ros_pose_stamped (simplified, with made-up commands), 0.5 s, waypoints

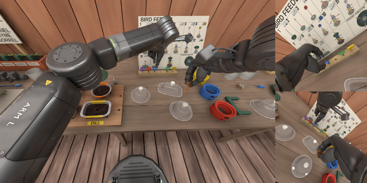R 422 -228 138, 0 0 -100, 100 2 0, 1, tips 15 38 124, 24 53 126, 6 54 125, -10 42 56, -22 42 51. L 643 -140 86, 1 1 -100, -100 3 -1, 21, tips 15 -29 124, 24 -65 125, 6 -64 125, -10 -40 66, -22 -39 60. Base. Camera 174 -7 396, 63 -3 -77, -4 -100 1
right_pose: {position: {x: 0.4225, y: -0.2284, z: 0.1384}, orientation: {x: -0.700, y: -0.714, z: -0.001, w: 0.000}}
right_gripper: {position: 0.0005}
right_thumb: {thumb_x: 0.0150, thumb_y: 0.0377, thumb_z: 0.1238}
right_index: {index_x: 0.0236, index_y: 0.0529, index_z: 0.1257}
right_middle: {middle_x: 0.0060, middle_y: 0.0536, middle_z: 0.1251}
right_ring: {ring_x: -0.0100, ring_y: 0.0424, ring_z: 0.0561}
right_little: {little_x: -0.0218, little_y: 0.0416, little_z: 0.0508}
left_pose: {position: {x: 0.6426, y: -0.1402, z: 0.0859}, orientation: {x: -0.697, y: 0.717, z: -0.001, w: 0.005}}
left_gripper: {position: 0.0206}
left_thumb: {thumb_x: 0.0151, thumb_y: -0.0290, thumb_z: 0.1239}
left_index: {index_x: 0.0236, index_y: -0.0648, index_z: 0.1251}
left_middle: {middle_x: 0.0062, middle_y: -0.0643, middle_z: 0.1250}
left_ring: {ring_x: -0.0098, ring_y: -0.0402, ring_z: 0.0662}
left_little: {little_x: -0.0215, little_y: -0.0392, little_z: 0.0599}
base: {forward: 0.0000, left: 0.0000, turn_left: 0.000}

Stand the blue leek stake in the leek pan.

right_pose: {position: {x: 0.4227, y: -0.2282, z: 0.1383}, orientation: {x: -0.700, y: -0.714, z: -0.001, w: 0.000}}
right_gripper: {position: 0.0000}
right_thumb: {thumb_x: 0.0162, thumb_y: 0.0483, thumb_z: 0.1201}
right_index: {index_x: 0.0221, index_y: 0.0463, index_z: 0.1232}
right_middle: {middle_x: 0.0056, middle_y: 0.0485, middle_z: 0.1226}
right_ring: {ring_x: -0.0105, ring_y: 0.0419, ring_z: 0.0567}
right_little: {little_x: -0.0214, little_y: 0.0416, little_z: 0.0508}
left_pose: {position: {x: 0.6432, y: -0.1392, z: 0.0537}, orientation: {x: -0.687, y: 0.727, z: -0.002, w: -0.001}}
left_gripper: {position: 0.0125}
left_thumb: {thumb_x: 0.0152, thumb_y: -0.0361, thumb_z: 0.1229}
left_index: {index_x: 0.0236, index_y: -0.0607, index_z: 0.1241}
left_middle: {middle_x: 0.0062, middle_y: -0.0599, middle_z: 0.1240}
left_ring: {ring_x: -0.0100, ring_y: -0.0402, ring_z: 0.0647}
left_little: {little_x: -0.0207, little_y: -0.0392, little_z: 0.0582}
base: {forward: 0.0001, left: 0.0002, turn_left: 0.000}
